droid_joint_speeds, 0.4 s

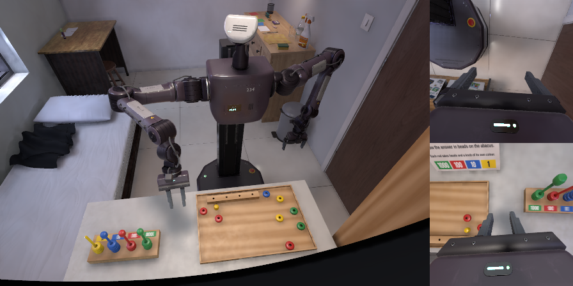R joints 120 74 -115 116 -66 -10 -53, 527 -318 930, 50 3 -86, 7 -100 1, 36. L joints 63 118 -143 130 -14 -26 74, 53 380 644, 0 0 -100, 0 100 0, 110. Torso joints 631. Base. Camera 976 -221 1697, -70 8 -71, 12 99 -1

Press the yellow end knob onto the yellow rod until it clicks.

[-0.17, -0.56, -0.04, 0.35, 0.01, -0.35, 0.98, 0.67, 0.01, -0.01, -0.01, -0.01, 0.01, 0.00, 0.00, 0.00, 0.002, 0.000, 0.000, 0.000]
